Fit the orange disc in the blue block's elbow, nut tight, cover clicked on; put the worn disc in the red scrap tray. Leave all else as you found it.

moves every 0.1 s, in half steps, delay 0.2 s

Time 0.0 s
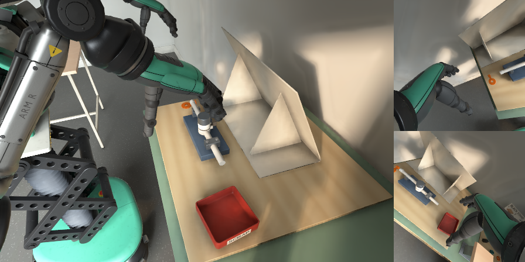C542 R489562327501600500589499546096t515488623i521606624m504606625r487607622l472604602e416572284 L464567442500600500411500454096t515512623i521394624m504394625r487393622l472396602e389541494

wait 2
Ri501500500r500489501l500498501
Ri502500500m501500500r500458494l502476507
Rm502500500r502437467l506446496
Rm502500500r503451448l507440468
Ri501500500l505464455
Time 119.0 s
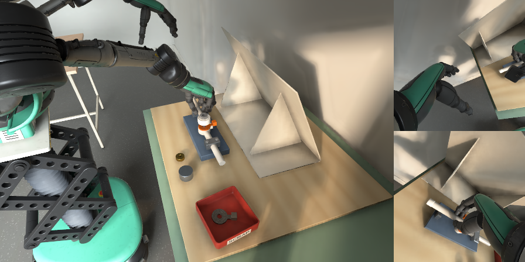C542 R496610397500600500595500531010t515533624i524558625m506558625r490542556l478542551e442527317 L464567442500600500411500454096t515512623i521394624m504394625r487393622l472396602e389540494

R500510500
R500510500
R500508500
R498508501
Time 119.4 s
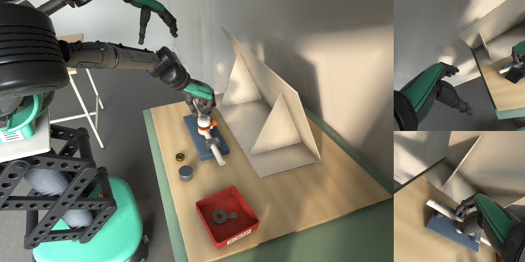C542 R496612397500600500595500531010t515533624i524558625m506558625r490542556l478542551e443527318 L464567442500600500411500454096t515512623i521394624m504394625r487393622l472396602e389540494

R498510501
R500508500
R500506500
hold
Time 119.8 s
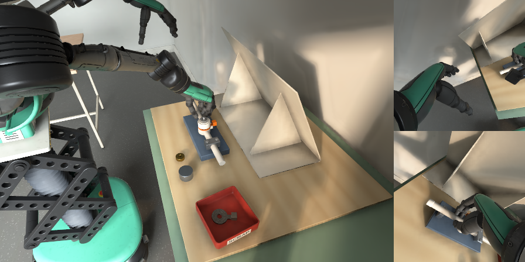C542 R496614397500600500595500531010t515533624i524558625m506558625r490542556l478542551e444528318 L464567442500600500411500454096t515512623i521394624m504394625r487393622l472396602e389540494

hold
R500500500
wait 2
R500500500
Rt501521492i498491497m500491496r499501499
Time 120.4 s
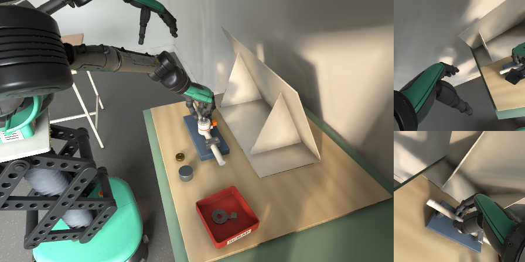C542 R496615397500600500595500531010t515533624i523558625m506558625r490543556l478542551e444528318 L464567442500600500411500454096t515512623i521394624m504394625r487393622l472396602e389540494

hold
Rt501512496i499495498m500495497
Rt500501500i500499500m499499500r501499501
Rt500499500i500501500m499501500
Rt500499500i500501500m500501500
Rt500498500i500502500m500502500
Rt500498500i500503500m500503500
R500494500t500493500i500508500m500509500r500499502l500499501
R500482500t500491500i500510500m500511500r499499504l501498505
R497466499t500494500l500499504
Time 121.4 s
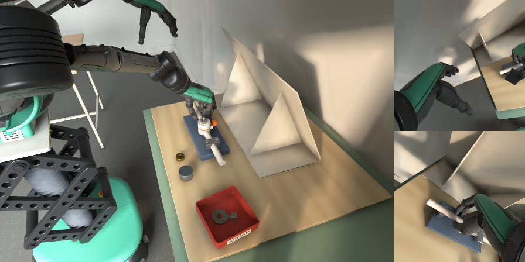C542 R497615397500600500595500531018t515529624i523562625m506562626r491542557l478542551e444528318 L464567442500600500411500454096t515512623i521394624m504394625r487393622l472396602e389540494

R497448497r500499506l501498504
R493444486i500502500l501498503
R484454463r500500504l501499504
R473474437r500500502l500500502
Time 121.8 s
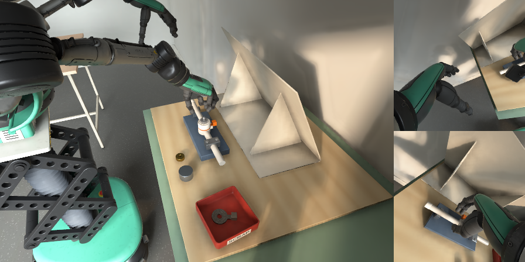C542 R496606397500600500595500531035t515522624i523571625m506572626r490540563l479539556e441526316 L464567442500600500411500454096t515512623i521394624m504394625r487393622l472396602e389540494

R460490414l500500501
R459504417r500500501l500500501
R471514443
R481516464
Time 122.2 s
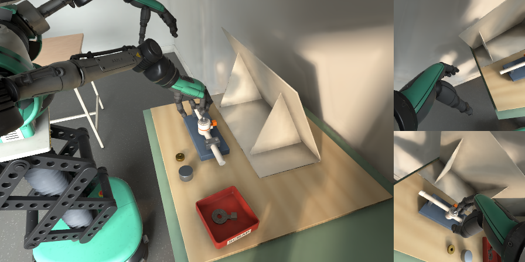C542 R490602382501600501595499531036t515521624i523572625m506572626r490540566l479539559e432533301 L464567442500600500411500454096t515512623i521394624m504394625r487393622l472396602e389540494

R484516474e476546470
R484516474e472500481
R484518468e466458489
R481536458
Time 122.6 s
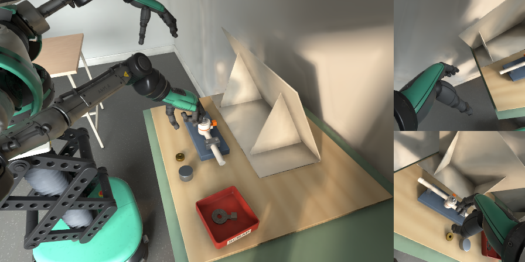C542 R486605375500600501595499531036t515521624i523572625m506572626r490540566l479539560e426550289 L464567442500600500411500454096t515512623i521394624m504394625r487393622l472396602e389540494

R477556453
R483558464
R491548480
R497534492
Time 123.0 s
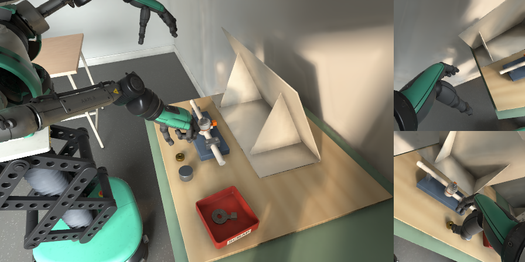C542 R481614366500600500595500531036t515521625i523572625m506572626r490540566l479539560e418539288 L464567442500600500411500454096t515512623i521394624m504394625r487393622l472396602e389540494

R499522498
hold
R498502501
hold
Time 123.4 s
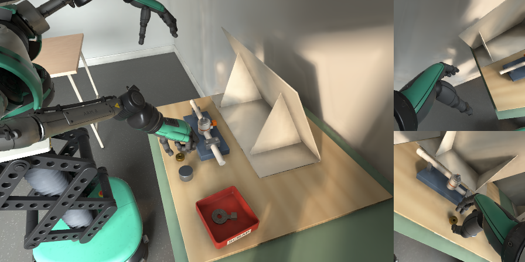C542 R481621364500600500595500531036t515521625i523572625m506572626r490540566l479539560e418539288 L464567442500600500411500454096t515512623i521394624m504394625r487393622l472396602e389540494

hold
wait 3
R499502498
R499504496
R497510497
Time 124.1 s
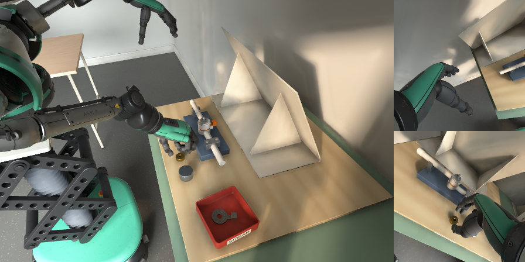C542 R481621364500600500595500531036t515521625i523572625m506572626r490540566l479539560e418539288 L464567442500600500411500454096t515512623i521394624m504394625r487393622l472396602e389540494

R497516497
R497520499
R499520498
R499516498
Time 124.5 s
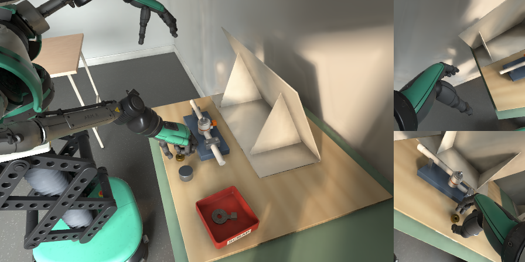C542 R480624363500600500595500531036t515521625i523572625m506572626r490540566l479539560e419541288 L464567442500600500411500454096t515512623i521394624m504394625r487393622l472396602e389540494

R500508500
R500504500
hold
Rt501500500i501500500
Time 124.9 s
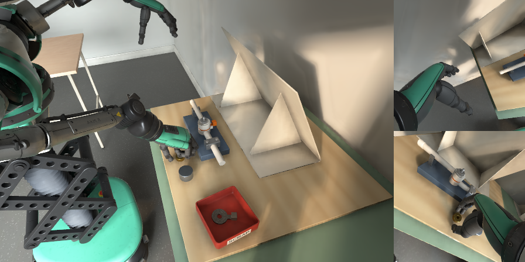C542 R480626363500600500595500531036t515521624i524572625m506572625r490540566l479539560e419542288 L464567442500600500411500454096t515512623i521394624m504394625r487393622l472396602e389540494

hold
Rm501500500
hold
Rt501501500
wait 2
Rt500506500i500495500m500495500
R500504500501498502500t500512500i500489500m500489500
Rt500510500i500490500m499491500
R500502500500500500500t501509498i499498499m499498499r500500499l500500499
Rt502517496i499496499m499495498r500500497l500500498
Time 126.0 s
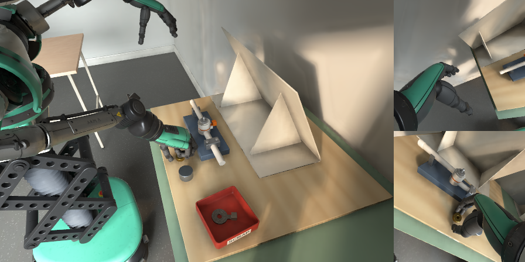C542 R480626363499600500595501532027t514523625i524565626m507565626r490540566l479539560e419541288 L464567442500600500411500454096t515512623i521394624m504394625r487393622l472396602e389540494

Rt502519495i499494498m500493497l501500497
R502498499t501516496i499492498r500500497
R500494500r500500497l501501497
R503478503500494500500t501514496r500500497
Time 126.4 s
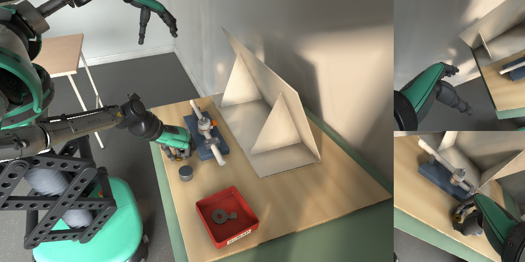C542 R480626363499600500595500532018t515529624i524563625m506563625r490540564l479539558e419542288 L464567442500600500411500454096t515512623i521394624m504394625r487393622l472396602e389540494

R506460506500484500500r500500497l500500498
R511446513500464500500r500500497l500500498
R516436522500448500500e489448517
R522436526502440499500r499501498l500501498e498472511
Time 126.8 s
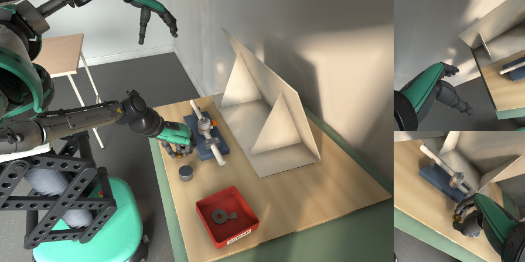C542 R481622364499600500593501537018t515530624i524563625m506563625r491540560l479540555e418539288 L464567442500600500411500454096t515512623i521394624m504394625r487393622l472396602e389540494

R525444527502438499500e510528492
R525454527502436499500e529596479
R521462529503432501500r500501499l500501499e544630486
R522476530503430501500
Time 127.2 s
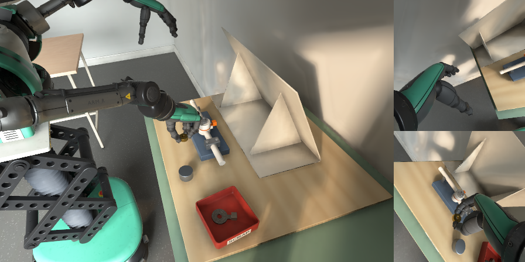C542 R485609369500600499571500571018t515530624i524563625m506563625r490541558l479540552e418535289 L464567442500600500411500454096t515512623i521394624m504394625r487393622l472396602e389540494

R524486530502430499500e570658541
R526492531500426500500r500501499l500501499e576638568
R531494540499412498500e589610606
R533496545499398498500e596576635
